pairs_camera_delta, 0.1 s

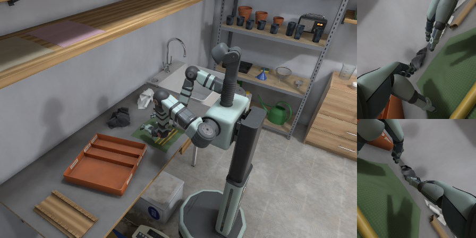R -137 25 1789, -44 60 67, -83 -55 -5, 39, tips 64 59 81, 20 107 94, 3 115 97, -14 115 89. L -208 98 1698, -34 52 78, 64 74 -21, 81, tips 13 11 103, 18 -89 104, 4 -90 105, -10 -90 102. Base. Camera 2039, 3 -78 -62

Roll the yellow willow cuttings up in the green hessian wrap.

R: position x=+0 y=+0 z=+0 grip=+41 thumb thumb_x=-48 thumb_y=-69 thumb_z=+23 index index_x=-3 index_y=-17 index_z=+9 middle middle_x=+0 middle_y=-26 middle_z=+8 ring ring_x=+3 ring_y=-21 ring_z=+12 | L: position x=+0 y=+0 z=+0 thumb thumb_x=+0 thumb_y=+0 thumb_z=+0 index index_x=+0 index_y=+0 index_z=+0 middle middle_x=+0 middle_y=-1 middle_z=+0 ring ring_x=+0 ring_y=+0 ring_z=+0 | base forward=+0 left=+0 turn_left=+0.0
